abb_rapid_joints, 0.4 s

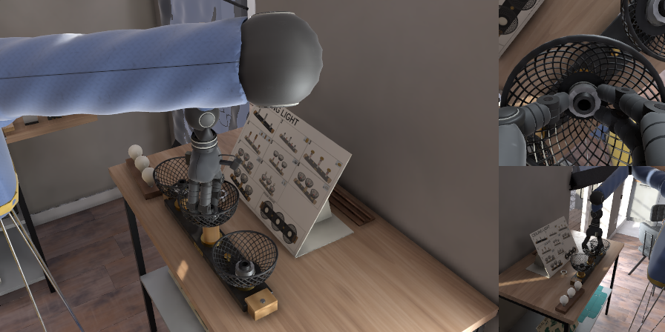R joints 103 44 -121 129 -67 -7 -49, 564 -222 130, 0 0 -100, -76 -65 0, 30, tips 0 -26 176, 15 27 178, -15 26 178. Torso joints 829. Base. Camera 179 -1085 877, 42 72 -55, 86 -51 -2
MoveAbsJ [102.7,44.1,-120.8,129.0,-67.4,-6.6,-49.1], vmax, fine, tool0;
g_MoveTo 30.2;
Set_thumb [0.0,-26.0,176.1];
Set_index [15.2,27.3,177.7];
Set_middle [-15.2,26.2,177.8];
Set_torso [829.0];
Set_base [0.0,0.0,0.0];

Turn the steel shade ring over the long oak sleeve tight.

MoveAbsJ [101.5,45.0,-118.9,129.2,-68.8,-6.7,-4.2], vmax, fine, tool0;
g_MoveTo 15.6;
Set_thumb [0.0,-6.9,169.1];
Set_index [15.2,11.8,172.9];
Set_middle [-15.2,11.0,172.9];
Set_torso [827.7];
